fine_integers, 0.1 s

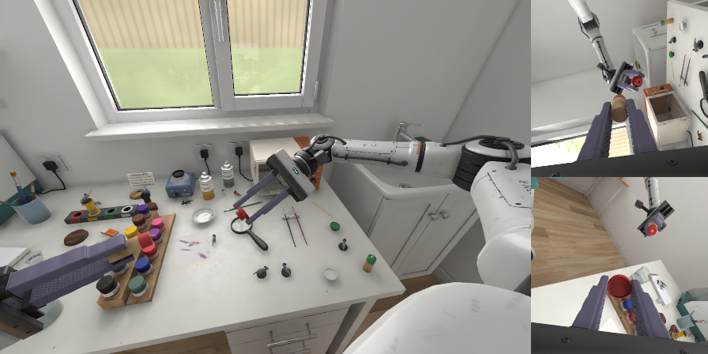R 441 -200 260, 0 93 -36, 76 23 61, 35. L 430 26 312, 0 -100 0, 8 0 -100, 22. Base. Head -35 34. Camera 143 -51 580, 68 -47 -56, -57 -82 0
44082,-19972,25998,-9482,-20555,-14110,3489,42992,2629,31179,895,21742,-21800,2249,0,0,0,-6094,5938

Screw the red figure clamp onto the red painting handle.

43484,-14256,29045,-7723,-19257,-16580,0,42988,2607,31182,900,21770,-21777,39,8,5,1,-6088,5937
